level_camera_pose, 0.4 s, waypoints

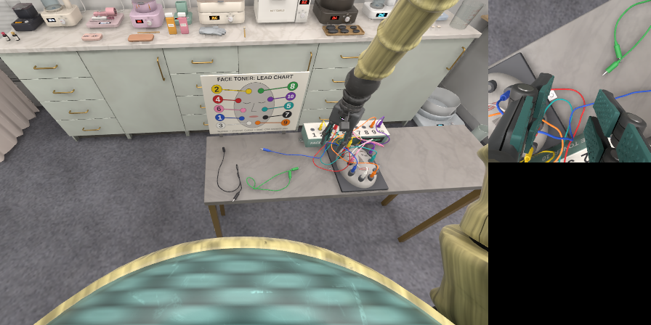R 312 600 540, -4 100 -5, -76 0 64, 44. Base. Camera 809, 0 80 60, 100 0 0
R578650385496600495424500564044 B500500500

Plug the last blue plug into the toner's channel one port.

R563648395468593481448500585044
